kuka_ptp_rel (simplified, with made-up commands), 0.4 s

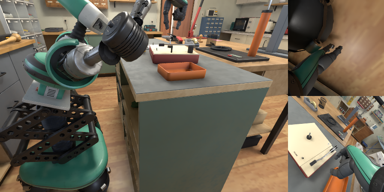R joints 157 56 -79 94 92 -103 40, 563 -255 1036, -1 1 -100, 100 -2 -1, 22, tips 15 21 125, 15 72 126, 7 44 74, -10 40 66, -21 39 59. L joints 7 19 -25 51 -20 -20 -71, 225 353 109, 45 63 -63, 26 58 77, 42, tips 69 -87 87, 34 -145 95, 4 -143 112, -23 -148 93, -32 -102 104. Torso joints 23. Base. Camera 163 -838 1057, 37 80 -47, 91 -41 1

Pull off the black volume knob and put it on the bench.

R: GRIP(21.2)
L: PTP_REL {A1 1.06, A2 -0.03, A3 -0.59, A4 -2.44, A5 -0.66, A6 2.27, A7 -0.44}
L: GRIP(42.4)
